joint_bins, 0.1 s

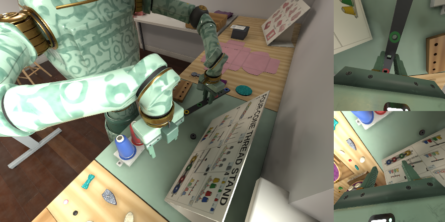R joints 98 41 -91 91 125 -108 -81, 530 -221 242, 0 1 -100, 26 97 1, 68. L joints 79 30 -90 84 103 -94 -29, 518 155 87, 0 0 -100, -92 39 0, 26. Torso joints 330. Base. Camera 668 -369 604, -41 52 -75, 83 56 -6

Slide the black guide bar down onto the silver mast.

128 128 128 128 128 128 128 157 131 128 129 133 131 123 120 35 128 128 128 128
